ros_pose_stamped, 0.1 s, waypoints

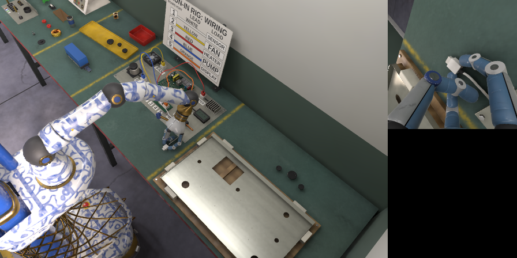R 494 -178 842, -62 -1 -78, 78 3 -62, 31, tips 0 28 103, 18 11 147, -18 10 147. Base. Camera 64 -827 2118, 38 41 -83, 73 -69 0
pose: {position: {x: 0.4943, y: -0.1784, z: 0.8416}, orientation: {x: -0.657, y: -0.677, z: 0.236, w: 0.233}}
gripper: {position: 0.0309}
thumb: {thumb_x: 0.0000, thumb_y: 0.0283, thumb_z: 0.1025}
index: {index_x: 0.0182, index_y: 0.0105, index_z: 0.1469}
middle: {middle_x: -0.0183, middle_y: 0.0102, middle_z: 0.1468}
base: {forward: 0.0000, left: 0.0000, turn_left: 0.000}

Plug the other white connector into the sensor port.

pose: {position: {x: 0.4943, y: -0.1785, z: 0.8417}, orientation: {x: -0.662, y: -0.674, z: 0.234, w: 0.230}}
gripper: {position: 0.0213}
thumb: {thumb_x: 0.0000, thumb_y: 0.0276, thumb_z: 0.1017}
index: {index_x: 0.0072, index_y: 0.0045, index_z: 0.1459}
middle: {middle_x: -0.0073, middle_y: 0.0042, middle_z: 0.1458}
base: {forward: -0.0001, left: 0.0004, turn_left: 0.000}
